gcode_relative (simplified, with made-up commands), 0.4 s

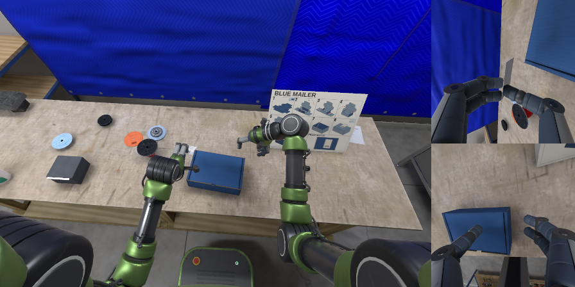R 539 -119 1076, 11 20 -97, -12 -97 -21, 70, tips 0 -44 146, 12 43 147, -12 43 147. L 501 149 1103, 88 -9 -48, -47 6 -88, 0, tips 0 7 129, 12 -7 130, -12 -7 130. Base. Head 3 57. Camera 102 4 1792, 54 3 -84, 5 -100 0

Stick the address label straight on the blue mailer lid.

T1 G91 G1 X0.0 Y0.0 Z0.0 A0.0 B0.0 C0.0 S70.4
T2 G91 G1 X20.0 Y-104.7 Z-10.5 A0.6 B3.9 C-0.7 S0.1
